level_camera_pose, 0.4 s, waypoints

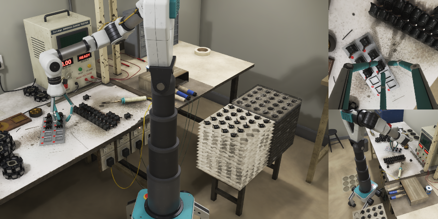R -497 976 1559, 1 100 -2, 68 -2 -74, 36, tips 0 -25 200, 20 12 199, -21 12 199. Base. Camera 1785, 0 51 86, 100 0 0
R376744640501600498568498426036t500500500i500500500m500500500 B500500500

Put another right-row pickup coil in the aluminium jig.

R388740647502600499596498473024t500505500i496497499m504498499
